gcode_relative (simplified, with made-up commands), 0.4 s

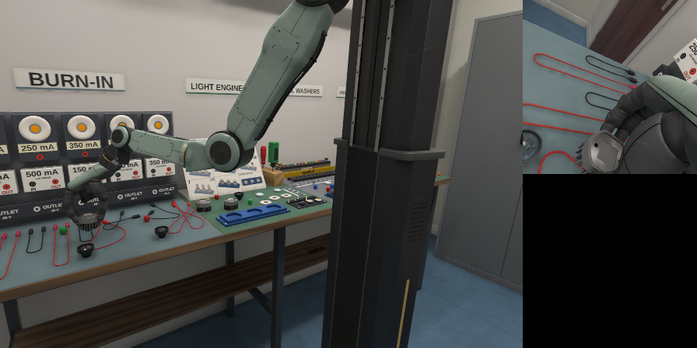R 603 -390 888, 1 -1 -100, 97 -24 1, 45, tips 20 24 149, 31 87 150, 8 87 150, -14 51 67. Base. Camera 418 568 1233, -35 -91 -24, -93 36 2

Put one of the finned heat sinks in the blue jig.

G91 G1 X-79.5 Y-5.7 Z29.7 A-0.2 B0.3 C-14.2 S30.0
